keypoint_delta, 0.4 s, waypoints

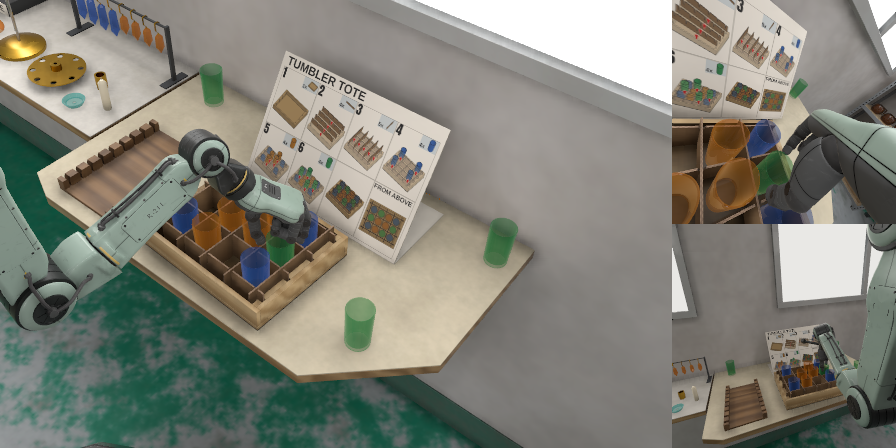R -70 1044 980, 0 100 0, 100 0 7, 36, tips 19 19 148, 20 94 150, 8 54 76, -14 51 68. Base. Camera 1160, 3 72 70, 100 -3 0

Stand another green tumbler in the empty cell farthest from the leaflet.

R546467452491501501510501501t500493500i500508500m500498511r500497511 B500500500
